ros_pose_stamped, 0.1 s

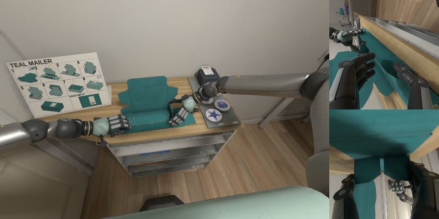R 563 -106 51, -3 81 -58, -100 -3 0, 126, tips 0 -77 144, 23 61 147, 0 69 148, -23 68 149. L 494 133 64, 27 -77 -57, -11 57 -82, 41, tips 0 30 145, 23 -29 146, 0 -29 146, -23 -29 146. Base. Head -8 50. Camera 129 -11 608, 64 -9 -77, -14 -99 0
right_pose: {position: {x: 0.5635, y: -0.1063, z: 0.0506}, orientation: {x: -0.639, y: 0.619, z: 0.329, w: 0.317}}
right_gripper: {position: 0.1261}
right_thumb: {thumb_x: 0.0000, thumb_y: -0.0770, thumb_z: 0.1438}
right_index: {index_x: 0.0230, index_y: 0.0606, index_z: 0.1471}
right_middle: {middle_x: 0.0000, middle_y: 0.0693, middle_z: 0.1480}
right_ring: {ring_x: -0.0230, ring_y: 0.0683, ring_z: 0.1488}
left_pose: {position: {x: 0.4937, y: 0.1326, z: 0.0642}, orientation: {x: -0.113, y: 0.880, z: -0.451, w: 0.096}}
left_gripper: {position: 0.0414}
left_thumb: {thumb_x: 0.0000, thumb_y: 0.0305, thumb_z: 0.1447}
left_index: {index_x: 0.0230, index_y: -0.0285, index_z: 0.1464}
left_middle: {middle_x: 0.0000, middle_y: -0.0286, middle_z: 0.1464}
left_ring: {ring_x: -0.0230, ring_y: -0.0285, ring_z: 0.1464}
base: {forward: 0.0000, left: 0.0000, turn_left: 0.000}
head: {pan: -0.141, tilt: 0.871}

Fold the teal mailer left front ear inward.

right_pose: {position: {x: 0.5632, y: -0.1060, z: 0.0448}, orientation: {x: -0.638, y: 0.620, z: 0.327, w: 0.319}}
right_gripper: {position: 0.1135}
right_thumb: {thumb_x: 0.0000, thumb_y: -0.0511, thumb_z: 0.1510}
right_index: {index_x: 0.0230, index_y: 0.0472, index_z: 0.1490}
right_middle: {middle_x: 0.0000, middle_y: 0.0468, middle_z: 0.1528}
right_ring: {ring_x: -0.0230, ring_y: 0.0499, ring_z: 0.1528}
left_pose: {position: {x: 0.5190, y: 0.1258, z: 0.0630}, orientation: {x: -0.035, y: 0.886, z: -0.458, w: 0.058}}
left_gripper: {position: 0.0424}
left_thumb: {thumb_x: 0.0000, thumb_y: 0.0312, thumb_z: 0.1449}
left_index: {index_x: 0.0230, index_y: -0.0289, index_z: 0.1465}
left_middle: {middle_x: 0.0000, middle_y: -0.0290, middle_z: 0.1464}
left_ring: {ring_x: -0.0230, ring_y: -0.0289, ring_z: 0.1464}
head: {pan: -0.140, tilt: 0.871}
